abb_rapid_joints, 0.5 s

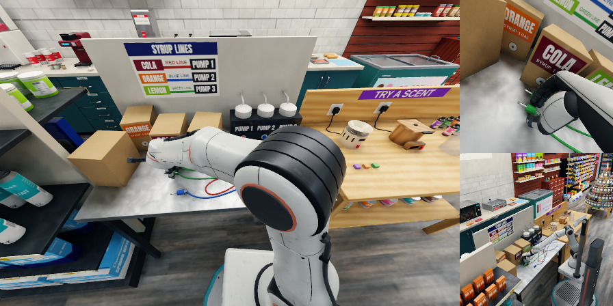R joints -53 14 109 -53 37 72, 480 463 27, -2 13 -99, 99 11 0, 31, tips 22 40 177, 33 93 178, 9 92 178, -14 57 93, -30 55 85. Torso joints 403. Base. Camera 22 163 622, 71 4 -70, 6 -100 0
MoveAbsJ [-53.1,14.1,109.3,-52.6,37.3,71.7], vmax, fine, tool0;
g_MoveTo 31.4;
Set_thumb [21.6,40.0,176.8];
Set_index [33.5,92.9,178.3];
Set_middle [8.9,92.5,177.6];
Set_ring [-13.8,56.8,93.5];
Set_little [-30.4,55.2,84.5];
Set_torso [403.0];
Set_base [0.0,0.0,0.0];

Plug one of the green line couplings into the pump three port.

MoveAbsJ [-53.0,14.6,109.8,-53.7,36.2,73.7], vmax, fine, tool0;
g_MoveTo 29.0;
Set_thumb [21.7,43.0,176.8];
Set_index [33.5,89.9,178.3];
Set_middle [8.9,90.8,178.0];
Set_ring [-14.0,57.3,92.8];
Set_little [-29.9,55.2,84.4];
Set_base [-0.1,-0.1,0.0];
